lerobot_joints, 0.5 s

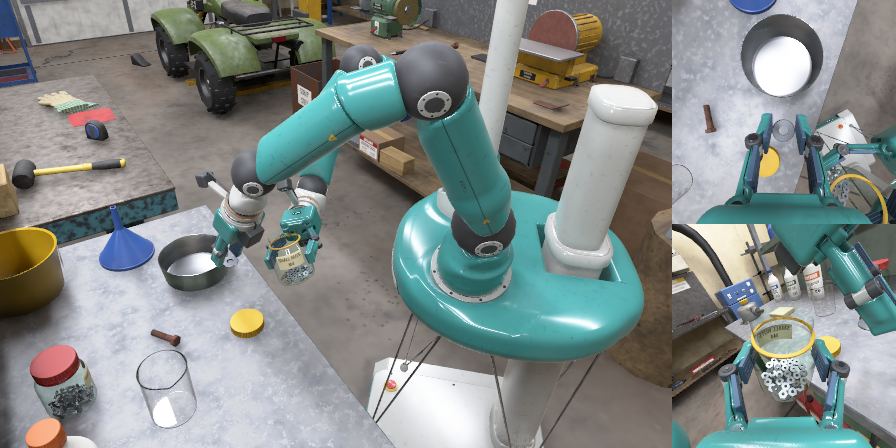R joints -28 62 107 108 63 31, 399 261 95, -8 100 -5, 95 6 -30, 70. L joints 13 14 113 -1 28 134, 513 282 106, 41 -22 -89, -49 -87 -1, 30. Torso joints 540. Camera 159 933 657, 18 -81 -56, -98 -22 0
{"right_j1.pos": -27.9, "right_j2.pos": 61.6, "right_j3.pos": 106.8, "right_j4.pos": 107.8, "right_j5.pos": 62.8, "right_j6.pos": 31.3, "right_grip.pos": 73, "left_j1.pos": 12.9, "left_j2.pos": 14.4, "left_j3.pos": 112.6, "left_j4.pos": -0.8, "left_j5.pos": 28.1, "left_j6.pos": 134.3, "left_grip.pos": 31, "t1.pos": 540.0}

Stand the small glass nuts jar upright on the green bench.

{"right_j1.pos": -26.4, "right_j2.pos": 68.2, "right_j3.pos": 98.7, "right_j4.pos": 110.1, "right_j5.pos": 76.9, "right_j6.pos": 59.5, "right_grip.pos": 63, "left_j1.pos": 4.0, "left_j2.pos": 1.8, "left_j3.pos": 118.4, "left_j4.pos": -8.3, "left_j5.pos": 30.0, "left_j6.pos": 155.2, "left_grip.pos": 28, "t1.pos": 540.0}
